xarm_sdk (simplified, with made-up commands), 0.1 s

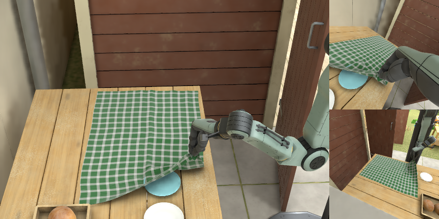R 508 -28 140, 27 -1 -96, 30 -95 10, 0, tips 19 48 150, 28 59 150, 5 61 151, -17 59 146. Camera 654 1113 1225, -3 -78 -62, -100 4 0
arm.set_servo_cartesian([508.3, -27.7, 140.4, 174.2, -14.3, 19.2])
arm.set_gripper_position(0)
arm.move_thumb(18.9, 47.7, 149.5)
arm.move_index(27.7, 59.1, 149.8)
arm.move_middle(5.1, 60.7, 150.8)
arm.move_ring(-16.6, 59.0, 145.5)

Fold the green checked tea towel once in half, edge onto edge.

arm.set_servo_cartesian([506.9, -63.0, 170.4, 172.6, -15.6, 16.6])
arm.move_thumb(20.0, 59.0, 146.2)
arm.move_index(26.4, 53.7, 148.0)
arm.move_middle(5.6, 56.2, 148.6)
arm.move_ring(-16.7, 58.9, 145.5)
